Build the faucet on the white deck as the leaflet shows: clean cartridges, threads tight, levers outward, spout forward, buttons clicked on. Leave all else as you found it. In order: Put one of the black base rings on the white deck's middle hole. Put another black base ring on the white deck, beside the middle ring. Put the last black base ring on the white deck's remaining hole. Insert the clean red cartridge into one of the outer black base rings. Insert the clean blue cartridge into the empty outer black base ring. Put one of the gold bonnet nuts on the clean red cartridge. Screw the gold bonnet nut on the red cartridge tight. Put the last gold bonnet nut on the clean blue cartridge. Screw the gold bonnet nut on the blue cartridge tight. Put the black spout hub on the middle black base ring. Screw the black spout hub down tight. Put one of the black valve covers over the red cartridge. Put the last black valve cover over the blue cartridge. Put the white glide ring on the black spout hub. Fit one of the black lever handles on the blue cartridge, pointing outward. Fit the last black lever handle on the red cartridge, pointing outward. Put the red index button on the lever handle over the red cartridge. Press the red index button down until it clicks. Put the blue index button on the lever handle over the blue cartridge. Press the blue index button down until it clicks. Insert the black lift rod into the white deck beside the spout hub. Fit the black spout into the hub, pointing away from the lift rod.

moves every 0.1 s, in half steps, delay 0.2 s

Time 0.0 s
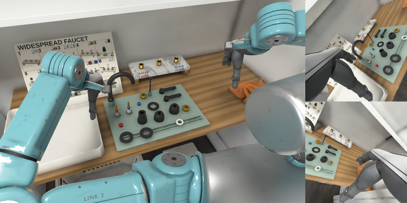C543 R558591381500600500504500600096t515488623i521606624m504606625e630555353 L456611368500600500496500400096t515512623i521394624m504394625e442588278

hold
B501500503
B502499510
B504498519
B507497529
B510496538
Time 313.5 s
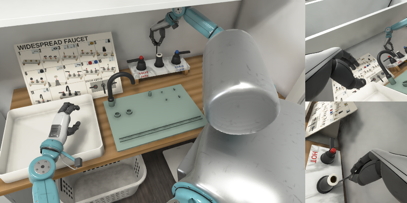C543 R506632505498600502407497537005t516536624i521555625m504556626e581607453 L431639378516551584508584447040t515481624i521425625m504426625e453652263

R500510500t500513495
R500524500
R500536500
R500544500
R500542500
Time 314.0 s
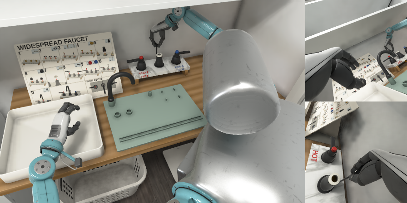C543 R506635505498600502407497537005t516536624i521555625m504556626e581608453 L431639378516551584508584447040t515481624i521425625m504426625e453652263

R500534500
R500518500
R500506500
hold
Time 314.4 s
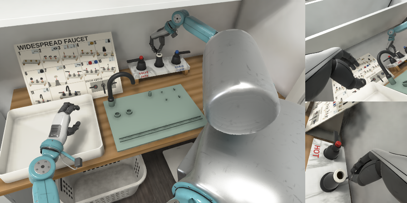C543 R506643505498600502407497537005t516536624i521555625m504556626e583612453 L431639378516552584508584447040t515481624i521425625m504426625e453652263

hold
Rt500506499i500497499m500497499
Rt500500501i500500501m500499500
Rt500499500i500501500m500501500
R501498501t500499499i500501499m500502499
R501484501t500498499i500502499m500502499
R499466499t500498500i500503500m500503500
R497460494t500492500i500510500m500510500e496476501
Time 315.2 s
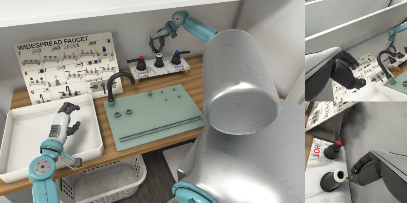C543 R506643505498600502407497537008t516534624i521557625m504558626e583612453 L431639378516551584508584447040t515481624i521425625m504426625e453652263

R495468489500498500500t500487500i500514500m500514500
R485478473500494500500i500512500
R474486453499490499500
R463490433499486499500
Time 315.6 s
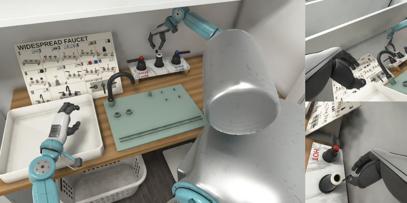C543 R505636504498600502407497536025t516527624i521566625m504568625e583609453 L431638377516551584508584447040t515481624i521425625m504426625e453652263

R455494419499484499500i500501500
R452498410499482499500
R451498409499482499500
R452500410499482501500
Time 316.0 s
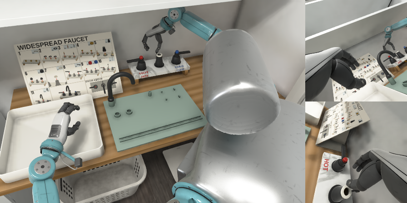C543 R498634491499600501404498528038t516520624i521573625m504573625e582609453 L431639378516551584508584447040t515481624i521425625m504426625e453652263

R452502407499482501500e477500500
R453502406499482499500e473496498
R453502409499482499500
R458504413499484499500
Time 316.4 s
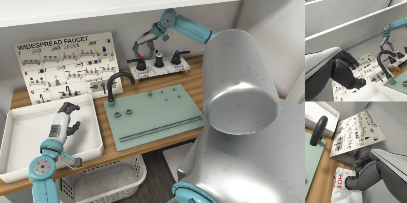C543 R488634472499600501401499515038t516520624i521573625m504573625e578610453 L431639378516552584508584447040t515481624i521425625m504426625e453652263

R465506420499486499500
R477506436499488499500
R488506450500492500500
R502510459
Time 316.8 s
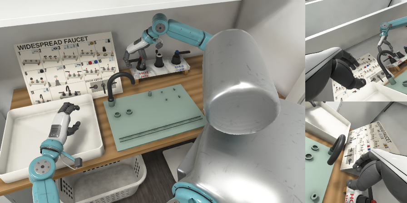C543 R479635453500600500400500503038t516520624i521573625m504573625e571610452 L431639378516552584508584447040t515481624i521425625m504426625e453652263

R512512461
R516508462
R516502465
R516500465
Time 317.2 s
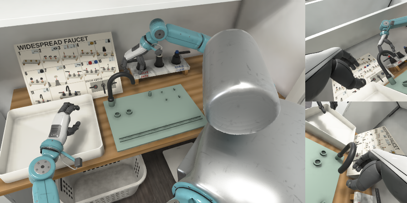C543 R479637443500600500400500500038t516520624i521573625m504573625e571611452 L431639378516551584508584447040t515481624i521425625m504426625e453652263

R518500464
R515500463e510492502
R512498463
R508498462
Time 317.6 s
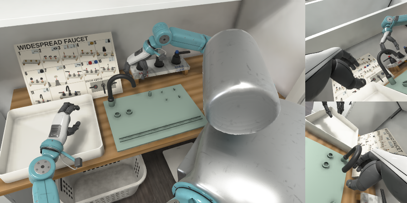C543 R482637436500600500400500500038t516520624i521573625m504573625e573612452 L431639378516551584508584447040t515481624i521425625m504426625e453652263

R505500459
R502500459
R498500460
R494500462
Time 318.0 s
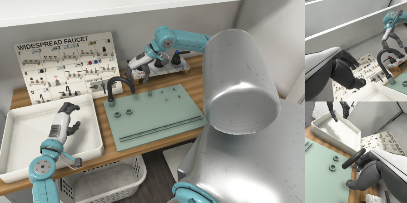C543 R484637428500600500400500500038t516520624i521573625m504573625e573610452 L431639378516551584508584447040t515481624i521425625m504426625e453652263

R491500462
R488500462
R486500463
R482500464
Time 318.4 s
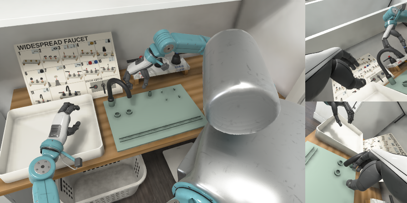C543 R483637419500600500400500500038t516520624i521573625m504573625e569610452 L431639378516552584508584447040t515481624i521425625m504426625e453652263

R479500467
R479500470
R481500474
R490500490
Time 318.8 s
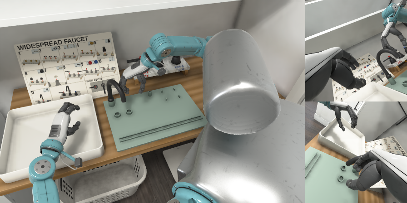C543 R480637412500600500400500500038t516520624i521573625m504573625e563610450 L431639378516552584508584447040t515481624i521425625m504426625e453652263

R503500506
hold
hold
hold
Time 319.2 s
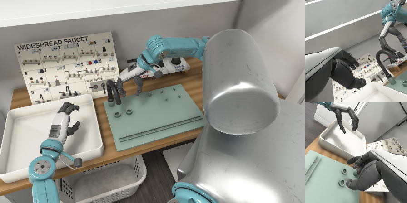C543 R478637409500600500400500500038t516520624i521573625m504573625e560610449 L431639377516551584508584447040t515481624i521425625m504426625e453652263

R503486506497496506500t500499500i500501500m500501500
R505472511493492513500
R505466523488490520500
R504466533487488524500
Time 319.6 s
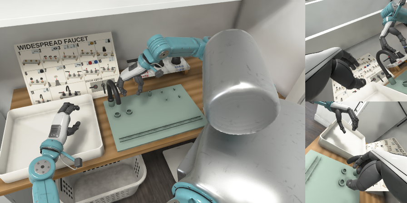C543 R478636410499600500400499499038t516520624i521573625m504574625e561610450 L431639377516551584508584447040t515481624i521425625m504426625e453652263

R502470540484484527500
R499474540483484528500e561516508
R495480538481484529500
R490482535481484529500
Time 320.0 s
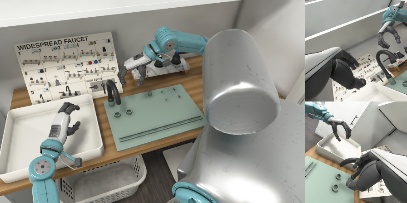C543 R478629416483598489402482490040t515519624i521574625m504574625e572613452 L431639378516551584508584447040t515481624i521425625m504426625e453652263

R481486532481484529500
R477488528481484527500
R471492522481486527500
R466494514480486528500
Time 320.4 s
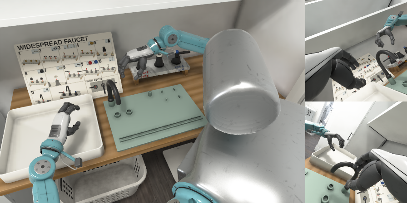C543 R475625422465590473410460483040t515519624i521574625m504574625e579617452 L431639378516551584508584447040t515481624i521425625m504426625e453652263

R462500506480486525500
R462502501483486522500
R470506495487490518500
R479508493490494513500
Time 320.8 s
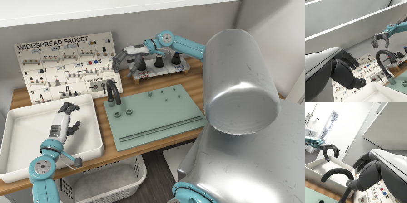C543 R468623425453577457421441481040t515519624i521574625m504574625e576626450 L431639378516552584508584447040t515481624i521425625m504426625e453652263

R487506496494496508500
hold
R500500500500500500500
hold
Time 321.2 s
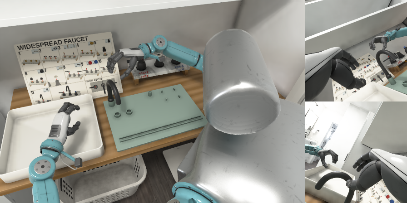C543 R463624424448568448429432482040t515519624i521574625m504574625e570633448 L431639378516552584508584447040t515481624i521425625m504426625e453652263

hold
R492510491500502500500
R483520483500504500500
R479526478
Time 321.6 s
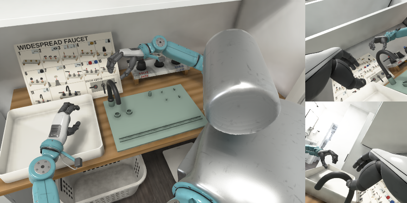C543 R463624424448568448429432482040t515519624i521574625m504574625e570633448 L431638378516552584508584447040t515481624i521425625m504426625e453652263

R479526478
R483524483e492504497
R487518487e493502498
R493508493
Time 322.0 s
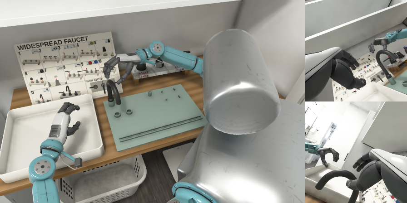C543 R459628420447568449429432483040t515519624i521574625m504574625e568635446 L431639378516552584508584447040t515481624i521425625m504426625e453652263

hold
hold
hold
Rt500505500i500496500m500495500
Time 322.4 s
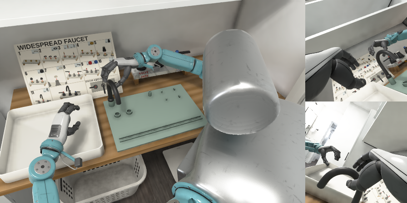C543 R457631418447568449429432483040t515519624i521574625m504574625e567636446 L431638378516551584508584447040t515481624i521425625m504426625e453652263

hold
Ri500496500m500495500
Rt499503500i500496500m500495500
Rt499503500i500496500m500495500
Rt500503500i500496500m500495500
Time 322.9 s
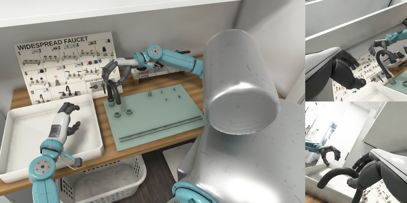C543 R457631418447568449429432483030t516524624i521570625m504569625e567636446 L431639378516551584508584447040t515481624i521425625m504426625e453652263

Rt500503500i500496500m500495500
Rt500503500i500496500m500495500
Rt500503500i500495500m500494500
Rt500499500i500495500m500500499
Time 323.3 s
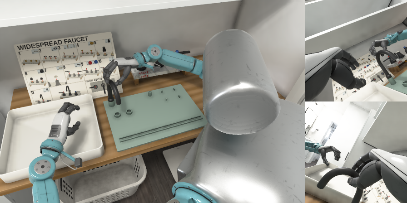C543 R457631418447568449429432483021t515527624i521565625m504563626e567636446 L431639378516551584508584447040t515481624i521425625m504426625e453652263

Ri500495500
Ri500495500
Rt500506499i500497499m501497499
Rt501516496i499492496m501494498
Rt502525492i499486494m501491497
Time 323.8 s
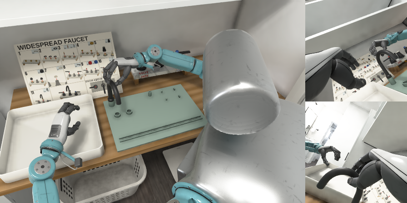C543 R457631418447568449429432483019t515526624i521559626m504562625e567636446 L431639378516551584508584447040t515481624i521425625m504426625e453652263

Rt503526491i499484493m500491497
R500498500
R500496500
R500494500
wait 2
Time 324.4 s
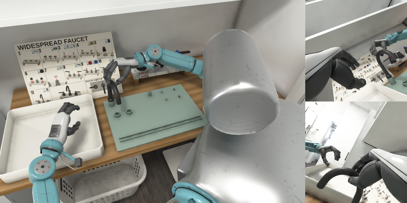C543 R457631418447568449429432483015t515529624i522558625m504560625e567636446 L431639378516552584508584447040t515481624i521425625m504426625e453652263

hold
R500480500
R500462500
R501450501
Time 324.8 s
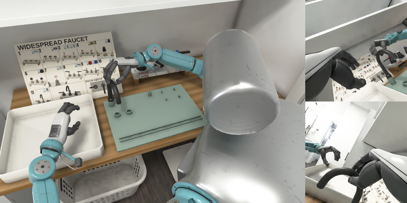C543 R457630418447568449429432483015t515529624i522558625m504560625e567635446 L431639378516552584508584447040t515481624i521425625m504426625e453652263

R506450506500502500500
R517458520
R531468534500504500500
R546470556500504500500
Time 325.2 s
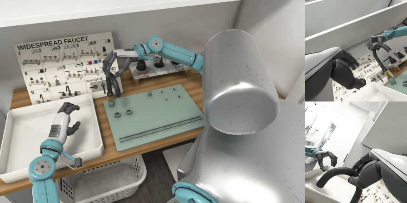C543 R458620419447568449429432484015t515529624i522558625m504560625e566631448 L431639378516551584508584447040t515481624i521425625m504426625e453652263

R558466569500504500500e551480512
R565466579500506500500e556478512
R569466580500506500500i498486494m501491496e556480509
R569470580500506500500
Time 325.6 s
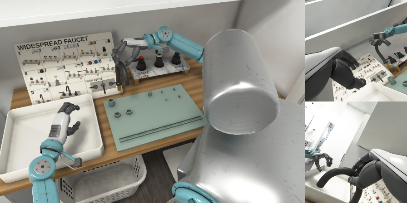C543 R468614431445568451428432486015t515529624i522558625m504560625e574628450 L431639378516551584508584447040t515481624i521425625m504426625e453652263

R569470583500506500500
R569470583500506500500
R568470582500506500500
R568472582500506500500e530476502
